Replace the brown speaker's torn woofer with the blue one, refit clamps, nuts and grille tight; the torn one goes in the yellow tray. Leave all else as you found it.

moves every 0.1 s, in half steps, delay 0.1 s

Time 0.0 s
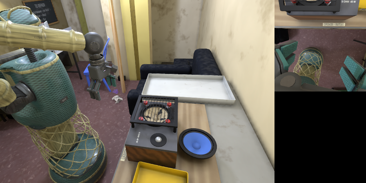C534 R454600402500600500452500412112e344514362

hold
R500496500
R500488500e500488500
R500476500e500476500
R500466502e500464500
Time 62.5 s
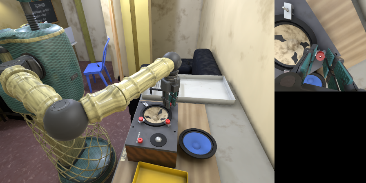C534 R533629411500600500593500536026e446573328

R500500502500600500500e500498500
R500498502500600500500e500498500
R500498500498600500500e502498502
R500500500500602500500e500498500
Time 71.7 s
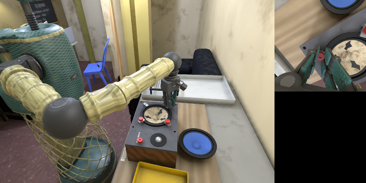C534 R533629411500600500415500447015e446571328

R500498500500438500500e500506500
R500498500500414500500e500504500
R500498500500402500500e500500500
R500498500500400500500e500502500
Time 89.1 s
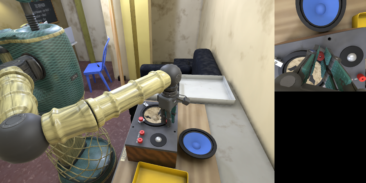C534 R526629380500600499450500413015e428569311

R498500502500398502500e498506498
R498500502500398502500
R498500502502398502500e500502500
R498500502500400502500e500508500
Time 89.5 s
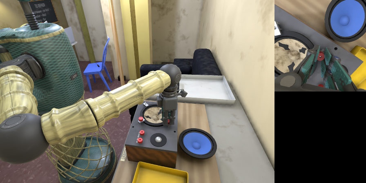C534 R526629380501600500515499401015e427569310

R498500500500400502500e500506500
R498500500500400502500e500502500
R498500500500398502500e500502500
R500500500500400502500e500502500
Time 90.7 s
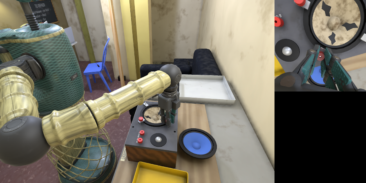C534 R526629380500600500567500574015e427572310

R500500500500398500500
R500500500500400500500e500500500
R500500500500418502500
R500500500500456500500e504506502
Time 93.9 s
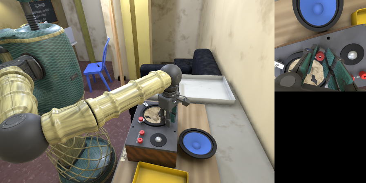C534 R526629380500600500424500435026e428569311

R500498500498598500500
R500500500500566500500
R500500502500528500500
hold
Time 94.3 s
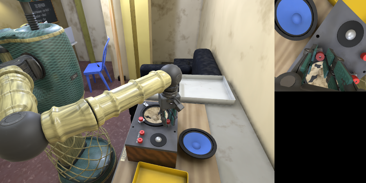C534 R526629380500600500401500487026e428568311

hold
R500498500500498498473
Re498510498
R498498500500500500500
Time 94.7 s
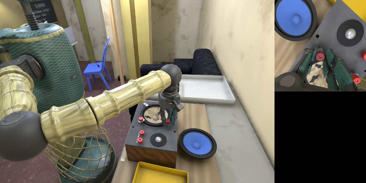C534 R526629380500600500401500488020e428568311

R500500502
R500500502500498500500
R500500502500466500500
R500500502500426500500e500502500
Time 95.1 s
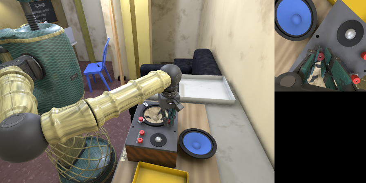C534 R526629380500600500401500484015e428569311

R500500502500406500500
R498500502500400500500e500504500
R498500502500400500500e498508498
R498500502500398502500e498508498
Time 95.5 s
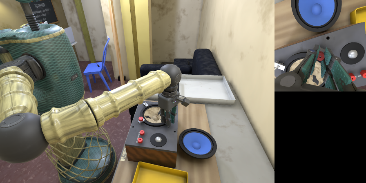C534 R526629380501600500434500425015e427569311

R498500502500398502500
R500500502500398502500e500504500
R500500502500398502500
R498500502500400502500e500504500
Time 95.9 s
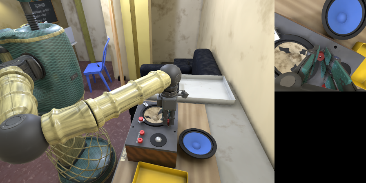C534 R526629380501600500504500400015e427570310

R498500500500400502500e500506500
R498500500500398502500e500506500
R498500500500400502500e504504502
R500500500500400502500e504504502
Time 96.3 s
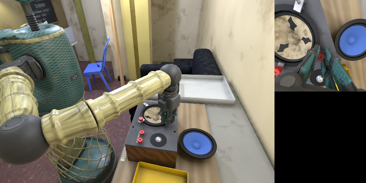C534 R526629380501600500578500437015e427571310

R500500500500398500500
R500500500500400500500e500502500
R500500500500400500500e500504500
R500500500500398500500e500504500
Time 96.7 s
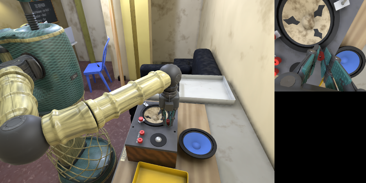C534 R526629380501600500600499507015e427571310

R500500500500400502500e500504500
R500500500500400502500e500502500
R500500500500398500500e500500500
R500500500500400500500e500502500
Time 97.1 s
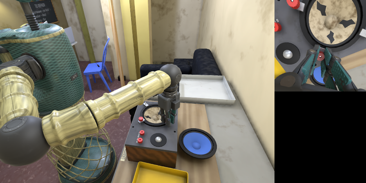C534 R526629380500600500574500567015e427571310

R500500500500400500500e500502500
R500500500500398500500e500502500
R500500500500400500500e500502500
R500500500500400500500e500502500
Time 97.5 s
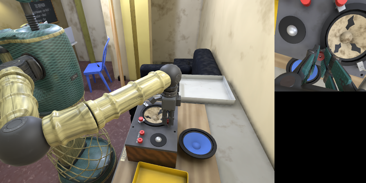C534 R526629380500600500499500600015e427572310

R500500500500418500500
R500500500500456500500e504504502
hold
hold
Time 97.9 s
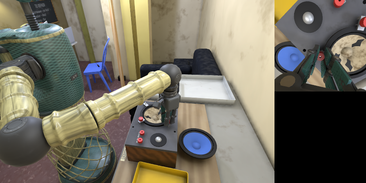C534 R526629380500600500462500592015e427572310

hold
R500500500500516500511
R500500500500536500500
R500500500500564500500e500500500
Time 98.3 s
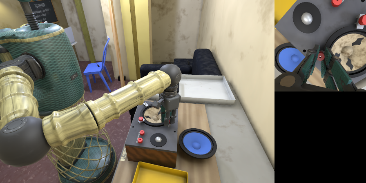C534 R526629379500600500473500596027e427572310

R500498502500588500500e500504500
R500500502500598500500
R500500502500602500500e500500500
R500500502500602500500
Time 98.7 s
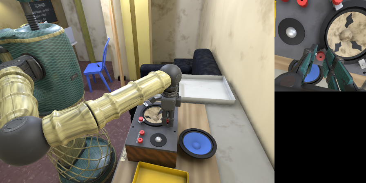C534 R526629379500600500533500594026e427571310

R500500502500602500500e500500500
R500498502500600500500e500500500
R498500502500600500500e500500500
R500498500500602500500e500498500
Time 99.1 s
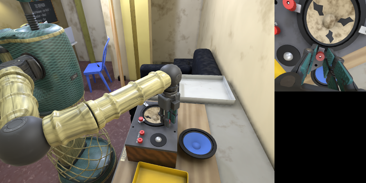C534 R526629380500600500589500546026e428572311

R500498500498602500500
R500498500498600500500e500498500
R500500502500600500500
R500500502500600500500e500502500
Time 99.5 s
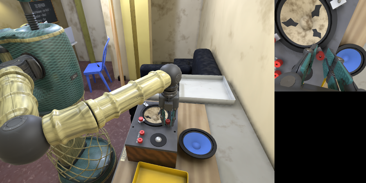C534 R526629380500600500596500473026e428571311

R500500500500602500500
R500500500500602500500e500500500
R500498500500602500500
R498500502498600500500e500500500
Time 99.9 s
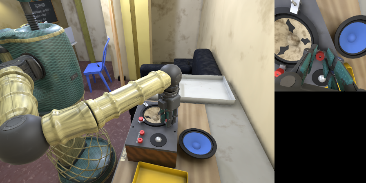C534 R526629380500600500543500410026e427570310

R500498502498600500500
R500500502500600500500e500502500
R500498500500600500500
R500500500500600500500e500498500
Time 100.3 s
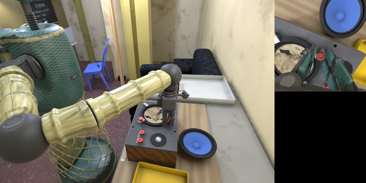C534 R526629380500600500470500405026e428570311

R500498500500602500500e500498500
R500502502500602500500e500500500
R500500502500598500500e500500500
R500498502500566500500
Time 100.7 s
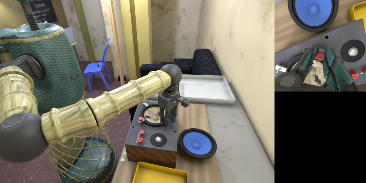C534 R526629380500600500417500444026e428569311

R500498500500528500500
hold
hold
R500500502500498500473
hold
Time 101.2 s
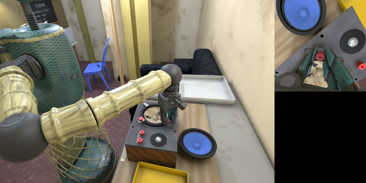C534 R526629380500600500407500462026e427569311

hold
hold
hold
hold
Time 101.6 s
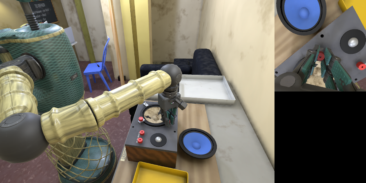C534 R526629380500600500408500462015e428569311

R500500500500494500500
R500500500500476500500
R500500500500454500500e500502500
R500498500500426500500e500504500
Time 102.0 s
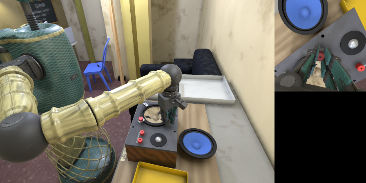C534 R526629380500600500411500455015e428569311

R500498500500406500500e500504500
R500498500500400500500e500502500
R500498500500400500500e498506498
R500498500500398500500
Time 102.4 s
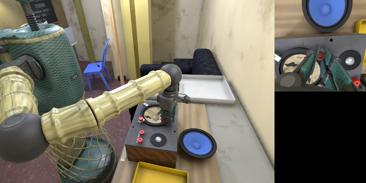C534 R526629380500600500455500411015e428569311

R500498500500398500500e500500500
R500498500500400500500e500506500
R500498500500400500500e500504500
R500498500500400500500e500502500
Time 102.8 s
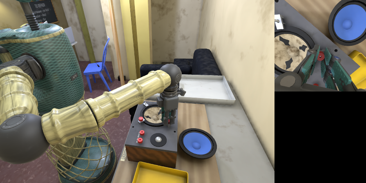C534 R526629380500600499529499404015e428570311

R500498500500398502500e500502500
R500496500502398502500e500502500
R500496500502398502500e500500500
R500496500500398500500e500502500
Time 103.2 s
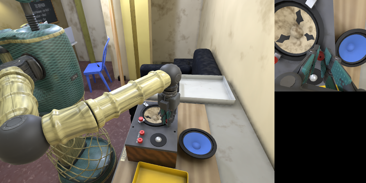C534 R526629380500600500586500449015e427571310

R500496500500400500500e500502500
R500496500500400500500e500500500
R500496502500398500500e500500500
R500496502500398502500e504502502
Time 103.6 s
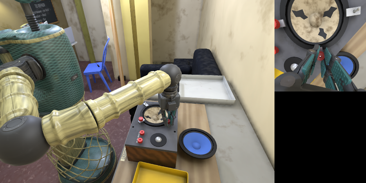C534 R526628380501600500597499523015e427571310

R500496500500398502500e500500500
R500496500500400500500e500498500
R500496500500400500500e500502500
R500494500500398500500e500500500
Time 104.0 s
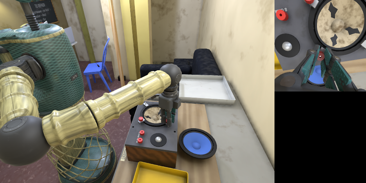C534 R526628380500600500547500588015e427572310

R500494500500398500500e500500500
R500494502500400500500e500500500
R498498502500410500500
R498502502500446502500e500502500
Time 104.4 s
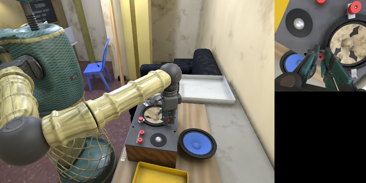C534 R526628380501600500475500597015e427571310

hold
R500500502500498500500
hold
R500494500500502500500
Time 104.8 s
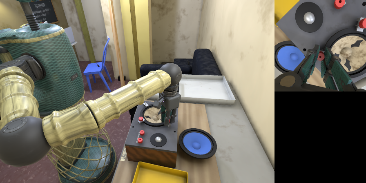C534 R526628380500600500460500592015e428572310

R500478496500512500500
R501464490500530500500e496484498
R498466470498564500500e487486491
R499480454498594500500e481490487
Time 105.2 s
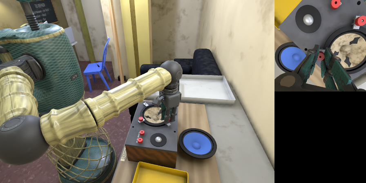C534 R526623378500600500476500597015e426569309

R500492446500606500500e475494482
R500498444500608500500e475496482
R498500444498608500500e473498482
R498502448498608500500e477504484
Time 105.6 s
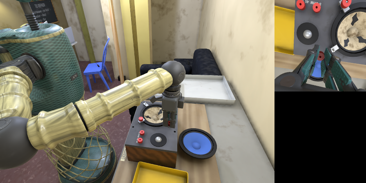C534 R526621367500600500543500590015e422568307

R500504446500608500500e481502487
R502512448500608500500e479500486
R499526454498608500500e483508489
R499534466498600500500e487512491
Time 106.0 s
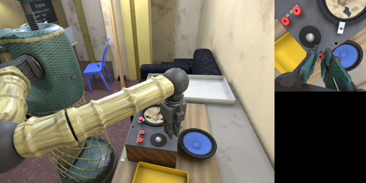C534 R526623356500600500595500532015e418569304

R499542482498568500500e494516496
R500542494498532500500
R500528502500512498500
R500512504
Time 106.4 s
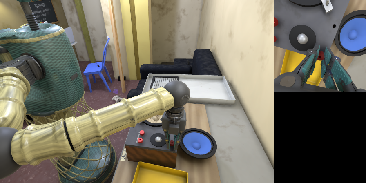C534 R526632350500600499598500480015e416572302

R500502502500500500500
hold
hold
R500500500
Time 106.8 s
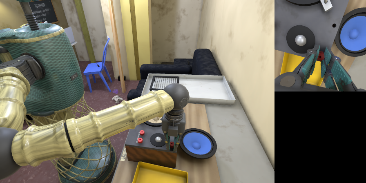C534 R526633351500600500598500479015e416572302

hold
hold
hold
R500500502500500500513
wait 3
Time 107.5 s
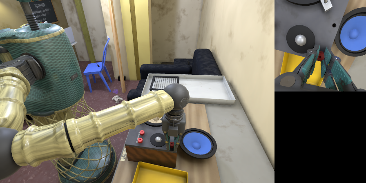C534 R526633351500600500598500479015e416572302

hold
hold
R500496502
R500482502
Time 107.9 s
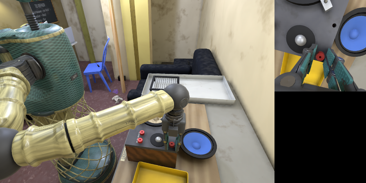C534 R526633351500600500598500479029e416572302

R500464502500504500500
R493454510500530500500e494482498
R485456519500562500500e494484498
R476470526500582500500e490486495
